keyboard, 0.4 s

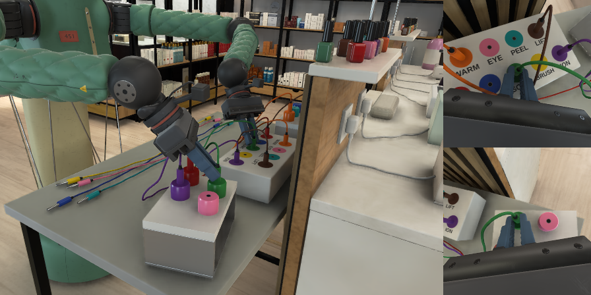R -5 280 551, 65 76 0, -1 1 -100, 12. L 98 332 851, 28 76 -58, -89 -1 -45, 12. Camera 425, 2 39 92, 100 -4 0

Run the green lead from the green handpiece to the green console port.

R> w1 z12 L> w1 z12
